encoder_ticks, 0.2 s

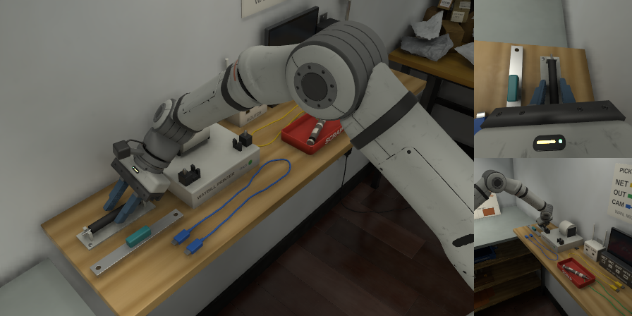R joints -21 50 80 56 48 50, 657 383 914, 0 67 -74, 92 29 26, 27. Torso joints 491. Camera 26 439 1529, 68 -36 -64, -48 -88 -1
1804,2619,2954,2690,2597,2619,27,491

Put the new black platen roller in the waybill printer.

1804,2622,2953,2693,2595,2616,27,491
